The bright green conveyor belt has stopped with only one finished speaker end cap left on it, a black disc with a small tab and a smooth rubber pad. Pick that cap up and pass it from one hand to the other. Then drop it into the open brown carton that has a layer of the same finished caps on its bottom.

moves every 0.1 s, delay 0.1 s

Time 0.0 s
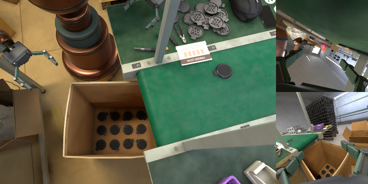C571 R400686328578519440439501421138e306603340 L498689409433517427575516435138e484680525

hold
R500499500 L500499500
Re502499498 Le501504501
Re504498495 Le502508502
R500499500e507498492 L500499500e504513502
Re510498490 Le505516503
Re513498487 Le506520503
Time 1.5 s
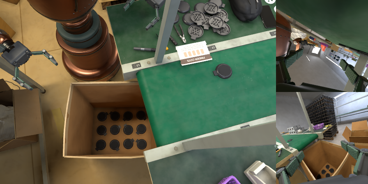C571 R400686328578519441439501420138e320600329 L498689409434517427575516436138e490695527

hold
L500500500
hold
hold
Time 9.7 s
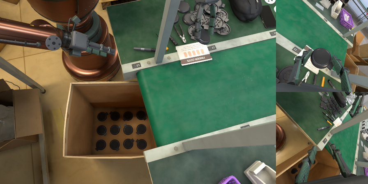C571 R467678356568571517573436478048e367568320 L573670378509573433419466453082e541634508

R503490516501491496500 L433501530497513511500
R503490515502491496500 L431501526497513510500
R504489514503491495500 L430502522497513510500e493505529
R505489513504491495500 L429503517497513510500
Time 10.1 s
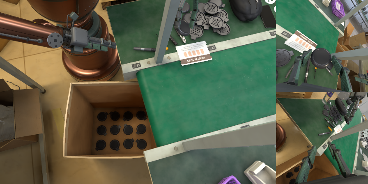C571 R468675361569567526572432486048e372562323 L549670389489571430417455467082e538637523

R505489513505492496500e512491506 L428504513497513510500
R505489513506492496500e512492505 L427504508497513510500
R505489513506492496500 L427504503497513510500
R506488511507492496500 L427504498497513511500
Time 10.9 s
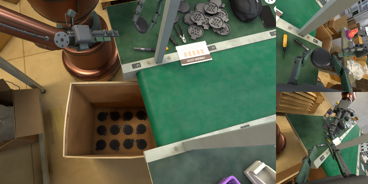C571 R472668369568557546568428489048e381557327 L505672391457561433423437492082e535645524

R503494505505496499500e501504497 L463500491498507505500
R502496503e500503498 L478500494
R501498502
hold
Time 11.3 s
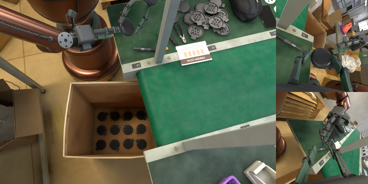C571 R473665371566553553568428488048e382558326 L491673388448556436427432500082e535650518

hold
hold
R502501502
R504503504499501500500
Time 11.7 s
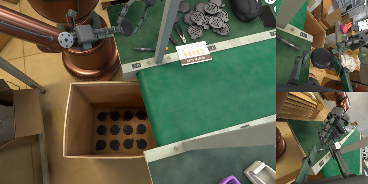C571 R473665371566553554568428488048e382558326 L491673387447556436427432500082e535650518

R509507508498502500500
R514510511497503500500
R518514514496503500500
R520515516496504501500
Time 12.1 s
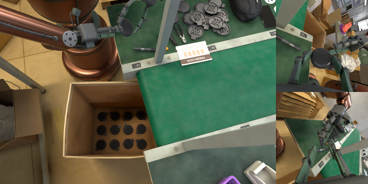C571 R477668374567554550568427488048e385562323 L491673387447556436427432500082e535650518

R520514516496504501500
R518513514497504501460
R514510511498503500460
R510507508498502500460
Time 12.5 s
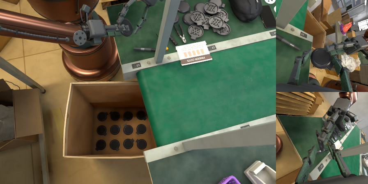C571 R484673379569557545568428488040e389571318 L491673387447556436427432500082e535650518

R506504504499501500460
hold
hold
hold
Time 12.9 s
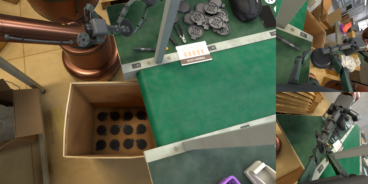C571 R485674380569558544568428488013e389574316 L491673387447556436427432500082e535650518

hold
hold
L499500501500500500521
hold
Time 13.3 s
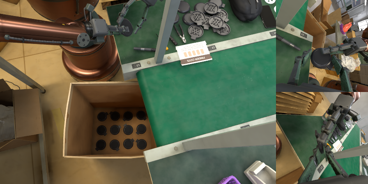C571 R485674380569557544568428488012e389574316 L491673387447556436427432500082e535650518

hold
L500500500
hold
hold
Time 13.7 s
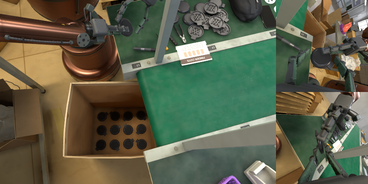C571 R485674380569557544568428488012e389574316 L490673387447556436427432500103e535650518

R499499500 L501498501
R498498499 L503494504
R495496498 L508487510
R492493495500501500500 L514478518
R489492492501503500500 L519472523
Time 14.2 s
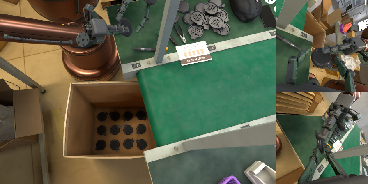C571 R485673380569557544568428488012e389573316 L491671389447556436427432500103e535649519

R486492488502505501500 L520470524
R485495484504509502500 L517474521
R484498479507513504500 L511482514
R484501475509517505500 L506490507
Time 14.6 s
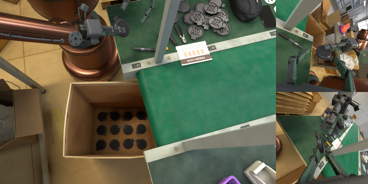C571 R480671376571557542568428483012e382571317 L498662396448556436427432500103e536643527

R483503473510520505500 L502496503
R483505472511521505500
R482506472511522505500
R482507472511521505500
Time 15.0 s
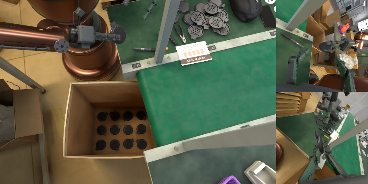C571 R475672368575557533566435462012e367577315 L499660398447556436427432500103e536641528

R481509470511522505500
R481510469511522504500
R481512468511522504500e460525507
R481512469511522504500e463523509
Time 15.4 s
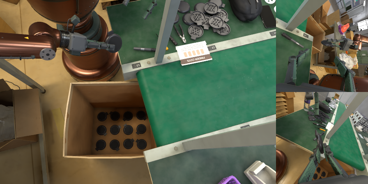C571 R469675358579558521557445439012e351588315 L499660398447556436427432500103e536641528

R481514468511522504500e465524510
R480516468511522504500e465527511
R480518467510523503500e466529511
R480520467510523503500e467533512
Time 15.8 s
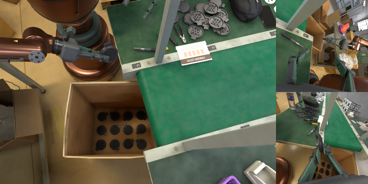C571 R463679348580559509542457420012e339596318 L499660398447556436427432500103e536641528

R480522467510523503500
R480525467511522503500
R480528467511522503500
R480531466511522503500
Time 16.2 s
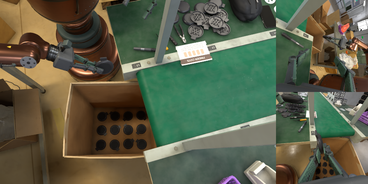C571 R457686337579562496520468407012e329607322 L499660398447556436427432500103e536641528

R480534466510523503500e480541514
R481538466510523503500e484545514 Le500499500
R482543466510523503500e487548514 L500500500
R483548466510522503500
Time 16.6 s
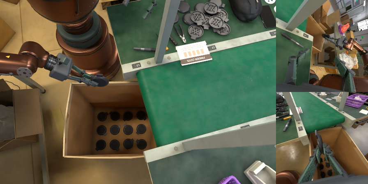C571 R450699324573566483494482402012e321624327 L499660398447556436427432500103e536641528

R484553467510522504500
R487557468509521505500
R489561470509521505500e507557512
R492564472509519505500
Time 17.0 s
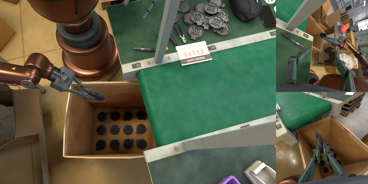C571 R445714314566571474473491404012e320637331 L499660398447556436427432500103e536641528

R494566475508518505500
R497568478508516506500
R500569481507514506500
R503569483507513506500e531548507
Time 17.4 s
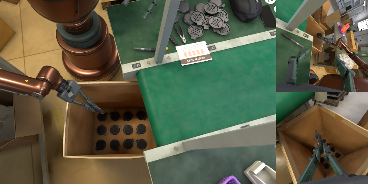C571 R443736305556577469454497411012e325656334 L499660398448556436427432500103e536641528

R506569486506512506500e534545506
R508569488506510507500e538543505
R510570490506509507500e541542506
R512570492506507507500e545536502
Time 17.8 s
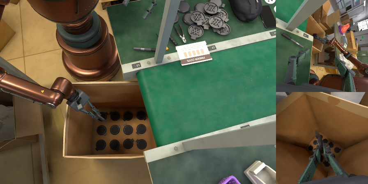C571 R445759300546583468442500418012e335671337 L499660398448556436427432500103e536641528

R514570494505506507500e548532500
R515567496505505506500e550530501
R516564498504505506500e551528504
R515555499504504505500e547524505
